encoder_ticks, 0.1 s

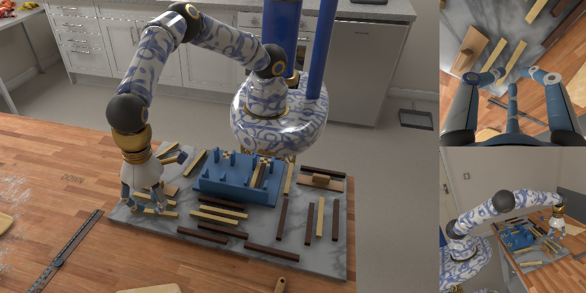R joints -132 -55 -124 73 -44 74 1, 593 -178 62, 0 1 -100, 99 11 0, 29, tips 0 -22 147, 20 12 146, -20 11 146. Torso joints 562. Base. Camera 1013 133 625, -74 -24 -63, -29 96 -3
547,1421,633,2879,1543,2890,2058,29,0,-22,147,20,12,146,-20,11,146,562,0,0,2048

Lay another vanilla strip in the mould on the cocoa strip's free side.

548,1420,630,2887,1538,2881,2061,29,0,-22,147,20,12,146,-20,11,146,562,0,0,2048
